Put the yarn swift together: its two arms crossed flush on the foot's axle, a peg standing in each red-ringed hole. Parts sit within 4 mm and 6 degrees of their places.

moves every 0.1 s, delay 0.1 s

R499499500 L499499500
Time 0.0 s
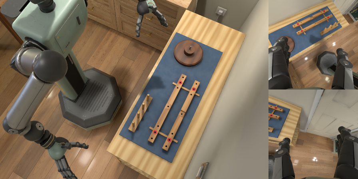C569 R436764269561566456472465410126t500425645i523574647m500574647r477574647e432667333 L519756428525580445410498456126t500576645i523426647m500426647r477426647e495719538

R499497500 L499497500
R498491500e501492500 L498491500e501492499
R498484500e501484499 L498483500e500483500
R498477500e501479501 L498476500e501478499
R498474501e502478504 L499473501e502478498
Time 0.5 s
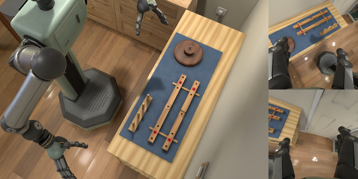C569 R436759269561566456472465410126t500425645i523574647m500574647r477574647e432663333 L519751428525580445410498456126t500576645i523426647m500426647r477426647e495716538

R499475501e502479503 L499475501e502478499
R499478500e501479501 L499478500e501478499
R499480500e501481500 L499479500e501479499
R499479500e501481500 L499479500e501480499
R498479500e501480500 L498479500e501479499
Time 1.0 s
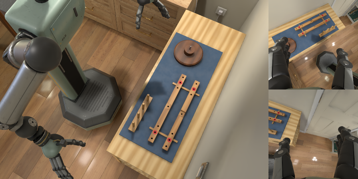C569 R436747269561566456472465410126t500425645i523574647m500574647r477574647e432651335 L519738428525580445410498456126t500576645i523426647m500426647r477426647e496704537

R498482500e501482497 L498482500e500480500
R498490500e501488495 L498489500e500486500
R499497500e501496496 Le500494500
hold
hold
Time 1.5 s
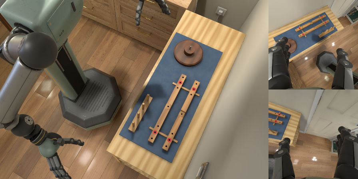C569 R436741269561566456472465410126t500425645i523574647m500574647r477574647e432643333 L519732428525580445410498456126t500576645i523426647m500426647r477426647e495696538

hold
hold
B502497499
B508489497
B516478494
B524467491
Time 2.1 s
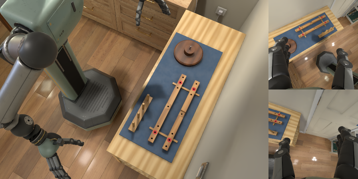C569 R436740268561565455472465411126t500425645i523574647m500574647r477574647e432643331 L519732427525579444410498457126t500576645i523426647m500426647r477426647e496696535

B530458489
B535452488
B535452487
B533454487
B529460489
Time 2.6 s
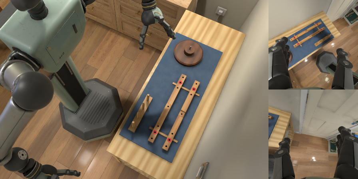C569 R433742236559566453468466412126t500425645i523574647m500574647r477574647e431644301 L523732391522580444408498460126t500576645i523426647m500426647r477426647e505695503

B524467492
B516478494
B508489497
hold
L500499506
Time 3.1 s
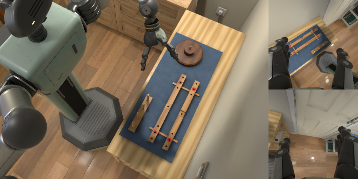C569 R430741216558566452466466412126t500425645i523574647m500574647r477574647e430643282 L524732369521580444407498463126t500576645i523426647m500426647r477426647e508696482

hold
hold
hold
hold
hold
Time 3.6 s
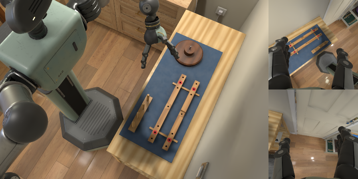C569 R430740219558566451466465413126t500425645i523574647m500574647r477574647e430643282 L524732371521580443407498463126t500576645i523426647m500426647r477426647e509696482

hold
hold
hold
Li500497499r500497499
Li500489495r500489495
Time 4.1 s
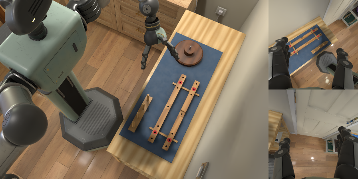C569 R430741218558566451466465413126t500425645i523574647m500574647r477574647e430643282 L524732371521580443407498463126t500576645i523426647m500426647r477426647e509696482

Li500480489r500480489
Li500481489r500481489
Li500484489r500484489
Li500488491r500488491
hold
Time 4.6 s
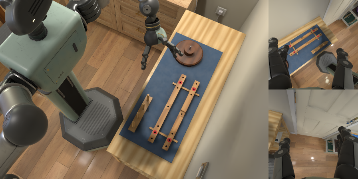C569 R430741218558566451466465413126t500425645i523574647m500574647r477574647e430643282 L524732371521580443407498463126t500576645i523405635m500426647r477405635e509696481

hold
L500501498500498502500t500499500m500501500
L502502496499495504500t500496500m500504500
L503502497499492506500t500493500m500508500
L502502498498490508500t500490500m500510500
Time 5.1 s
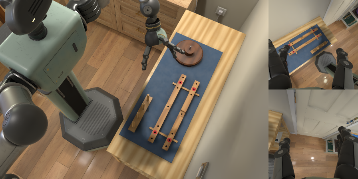C569 R430741218558566451466465413126t500425645i523574647m500574647r477574647e430643282 L525732370520580443409495460126t500574645i523397629m500428647r477397629e510695481

L502503499497487509500t500489500m500510500
L502505499497486510500t500491500m500510500
L502505499498485511500t500492500m500510500
L502506499498485511500t500494500m500511500
L502507499497485511500t500494500m500511500
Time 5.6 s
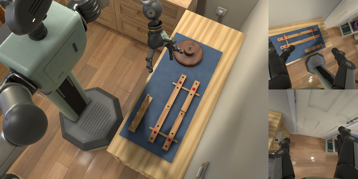C569 R430741218558566451466465413126t500425645i523574647m500574647r477574647e430643282 L527735369519581445423477440100t500561646i523397629m500443647r477397629e511696479

L501508499497486511500t500494499m500511500
L500508500497486511500t500493499m500511500
L500509500497485511500t500492499m500512500
L500509500497485511500t500491500m500511500
L500510500498485511500t500491500m500505500
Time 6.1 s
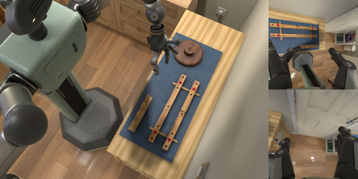C569 R430741218558566451466465413126t500425645i523574647m500574647r477574647e430643282 L528740368516583446450460423074t500552645i523397629m500460647r477397629e512697478

L500511501498485511500t500491500m500504500
L499512501497486510500t500491500
L498513501497486510500t500491500
L498514501497485511500t500497500i500501501m500507499r500501501
L498515502497485511500t500488498i500503503m500520495r500503503
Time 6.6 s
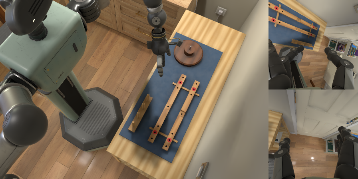C569 R430741218558566451466465413126t500425645i523574647m500574647r477574647e430643282 L528747369514583446482449416055t500540645i523397629m500467647r477397629e512700479

L497515502497485511500t500498500i500501500m500499500r500501500
L497516502498485511500t500498500i500500499r500500499
L497517502498486511500i500498498r500498498
L496517502497485511500
L496518502497485511500
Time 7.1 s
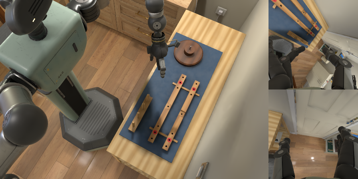C569 R430741218558566451466465413126t500425645i523574647m500574647r477574647e430643282 L528756369511584446517445418048t500535645i523398629m500469647r477398630e510703481

L495519502497486511500
L496520503497485511500
L495520503497485511500
L494521503497485511500
L494522503497485511500
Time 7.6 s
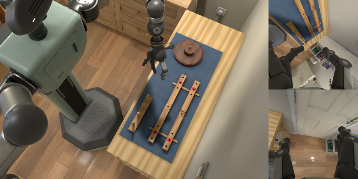C569 R430741218558566451466465413126t500425645i523574647m500574647r477574647e430643282 L526767371509583445550449431050t500535645i523397629m500467647r477397629e508706483

L494523504497485511500
L494524504497486511500
L494524503497486511500
L493525504498485511500
L493525504498485511500
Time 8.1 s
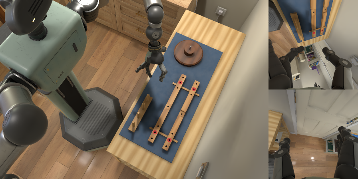C569 R430741218558566451466465413126t500425645i523574647m500574647r477574647e430643282 L523780372506582443577460451050t500535645i523397629m500467647r477397629e505708486

L491527505497485511500
L491527505497485511500
L491528505497485511500
L492529505497486511500
L491530505497486511500
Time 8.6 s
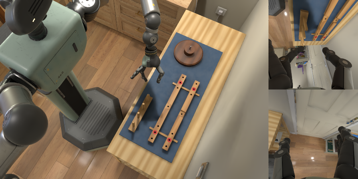C569 R430741218558566451466465413126t500425645i523574647m500574647r477574647e430643282 L520795375506581441594477477050t500535645i523397629m500467647r477397629e503711488

L490529505497486511500
L491524504498487510500e503505497
L494518503498489508500e504502497
L496512502498491506500e501504498
L496508502499494504500e501503499
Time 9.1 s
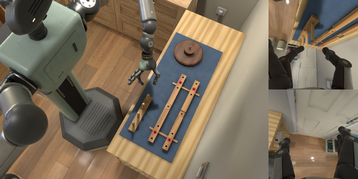C569 R430741218558566451466465413126t500425645i523574647m500574647r477574647e430643282 L516809377505579439600495502050t500535645i523397629m500467647r477397629e503714487

L497505501500497502500
L499501500500498501500
hold
L499499500
hold
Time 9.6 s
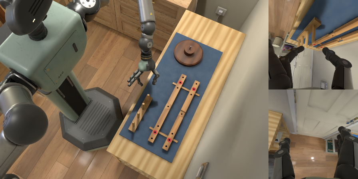C569 R430741218558566451466465413126t500425645i523574647m500574647r477574647e430643282 L515812378505579439600500509050t500535645i523397629m500467647r477397629e504715487

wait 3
L498499500
hold
L498499500
hold
hold
L499505497t500498500m500502500
L500511493t500495500m500505500
L501518488499500500500m500505500
L501524485t500495500m500505500
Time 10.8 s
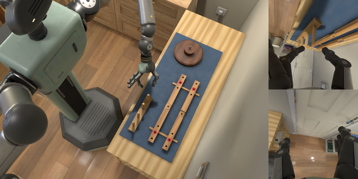C569 R430741218558566451466465413126t500425645i523574647m500574647r477574647e430643282 L515815376505579438600500509045t500533645i523397629m500470647r477397629e505717485

L501525484t500495500m500505500
L500522485t500495500m500505500
L500519487t500495500m500505500
L500516489t500495500m500505500
L500511491t500495500m500505500
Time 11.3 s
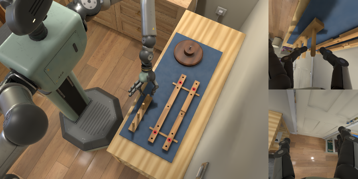C569 R430741218558566451466465413126t500425645i523574647m500574647r477574647e430643282 L516828367505578438600500509031t500526645i523397629m500477647r477397629e512726475

L499507494t500495500m500505500
Lt500495500m500505500
Lt500495500m500505500
L500499500t500495500m500505500
Lt500495500m500505500
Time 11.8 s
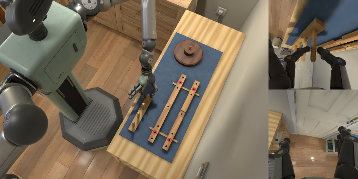C569 R430741218558566451466465413126t500425645i523574647m500574647r477574647e430643282 L516831365505578438600500509017t500519645i523397629m500484647r477397629e513729472

Lt500495500m500505500
Lt500498500m500506500
Lt500494498i500502502m500511496r500502502
Lt500487494i500506505m500521489r500506505
Lt500481491m500528484
Li500506505m500526485r500506505
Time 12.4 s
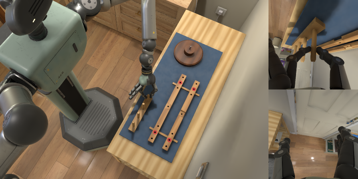C569 R430741218558566451466465413126t500425645i523574647m500574647r477574647e430643282 L516831365505578438600500509010t500516645i523399630m500489647r477399630e513729472

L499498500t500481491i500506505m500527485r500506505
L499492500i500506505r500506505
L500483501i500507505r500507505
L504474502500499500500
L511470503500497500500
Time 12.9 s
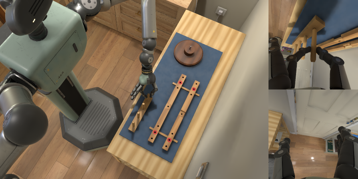C569 R430741218558566451466465413126t500425645i523574647m500574647r477574647e430643282 L516827365505578438600500509008t500515644i523408638m500489646r477408638e513727473

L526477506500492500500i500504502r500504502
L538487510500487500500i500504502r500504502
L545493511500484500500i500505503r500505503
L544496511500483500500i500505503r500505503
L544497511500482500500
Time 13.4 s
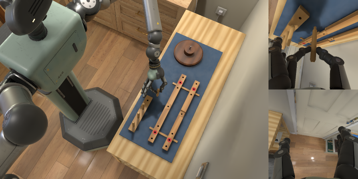C569 R430741218558566451466465413126t500425645i523574647m500574647r477574647e430643282 L532817369516578440597500526008t500515644i523415642m500489646r477415642e511721477

L544498512500482500500i500502501r500502501
L546499512500484500500t500487494m500519490e507498492
L545500511500485500500t500504503i500479485m500494504r500479485
L529499507500490500500t500501503m500497504
Lt500499502m500499503
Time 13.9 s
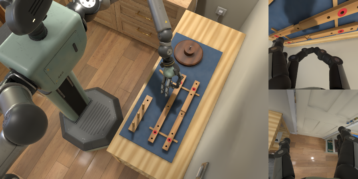C569 R430741218558566451466465413126t500425645i523574647m500574647r477574647e430643282 L558817374533578447584501555000t500510643i523414642m500497644r477414642e513721475

L499499500t500497501
Lt500495500
Lt500495498i500500499m500508497r500500499
Lt500488494i500505504m500519490r500505504
Lt500491496i500506505m500515493r500506505
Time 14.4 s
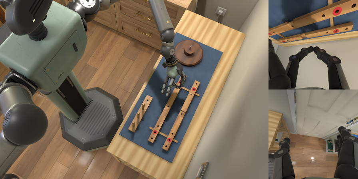C569 R430741218558566451466465413126t500425645i523574647m500574647r477574647e430643282 L560817375535578448582501557000t500509645i523398629m500495647r477398629e514721475

Lt500497499i500506505m500505498r500506505
Lt500498499i500506505r500506505
Li500507505m500504498r500507505
Lt500498498i500506504r500506504
Lt500502500i500503502m500500499r500503502
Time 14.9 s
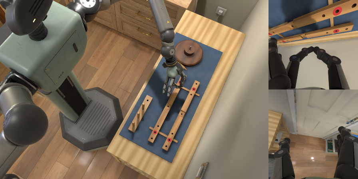C569 R430741218558566451466465413126t500425645i523574647m500574647r477574647e430643282 L560817375535578448582501557000t500509645i523406636m500495647r477406636e514721474

Lt500520506i500497498m500481505r500497498
Lt500541507i500492494m500457506r500492494
Lt500554503i500489492m500444502r500489492
Lt500550496i500491493m500454498r500491493
Lt500532494m500466493
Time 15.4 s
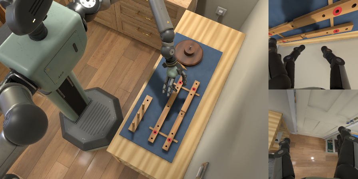C569 R430741218558566451466465413126t500425645i523574647m500574647r477574647e430643282 L560817375535578448582501557064t500541653i523403633m500459653r477403633e514721474

Lt500519494
Lt500510495m500491496
Lt500506497
L500499502501501500500
L500500505503503500500t500501499
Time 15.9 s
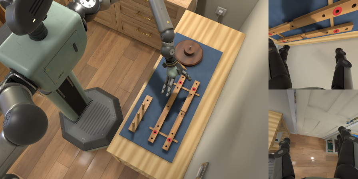C569 R430741218558566451466465413126t500425645i523574647m500574647r477574647e430643282 L560817375535578448582501557126t500574646i523399630m500426647r477399630e514721474

L500500509505507499500
L500501513508510499500
L501502515510512499500
L502503517512514499500
L501504517513515499500
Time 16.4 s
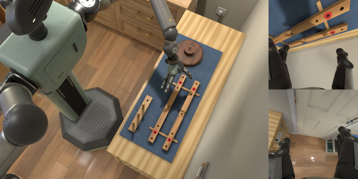C569 R430741218558566451466465413126t500425645i523574647m500574647r477574647e430643282 L561818381529583453589494545126t500575645i523399630m500426646r477399630e514719475

L501504518512514499500
L501503518512514499500
L501504518512514499500
L501504517512514499500
L501504518513514499500
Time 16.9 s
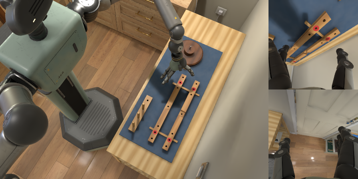C569 R430741218558566451466465413126t500425645i523574647m500574647r477574647e430643282 L562821390520592466597485516126t500575645i523399630m500426646r477399630e516717472

L501504517513515499500
L501505517512515499500
L501505518512514499500
L501505517513514499500
L501505517513514499500e509498486
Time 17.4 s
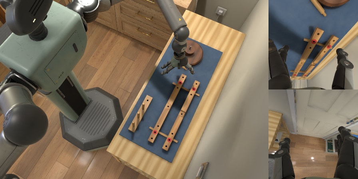C569 R430741218558566451466465413126t500425645i523574647m500574647r477574647e430643282 L564824400515597483597482485126t500575645i523399630m500426646r477399630e519717468

L500506517512514499500e508496488
L500506518512514499500e507500488
L501506518512514499500e506501489
L500506517512515499500
L500506517512514499500
